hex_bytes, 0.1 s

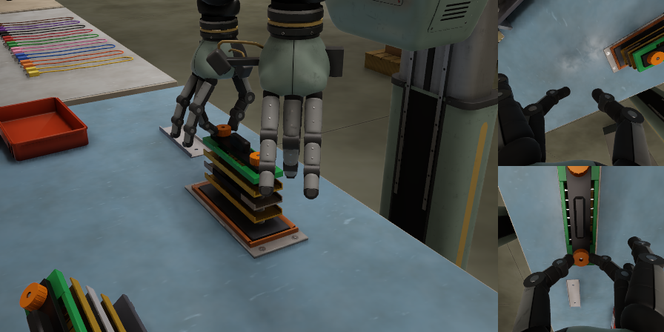R -49 346 857, 0 100 -1, -85 0 -53, 19, tips 0 -19 145, 23 77 145, 0 18 146, -23 77 145. L 47 282 593, 0 100 -1, 10 1 99, 33, tips 0 27 145, 23 -103 129, 0 -25 147, -23 -100 132. Base. Camera 488, -1 45 90, 100 1 0

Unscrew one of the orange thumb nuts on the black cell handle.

8008008008007FF819F2E8007BF80D80080080080085A81A800800800800800800800800800BBB800800800800800800800800800800800800800800800
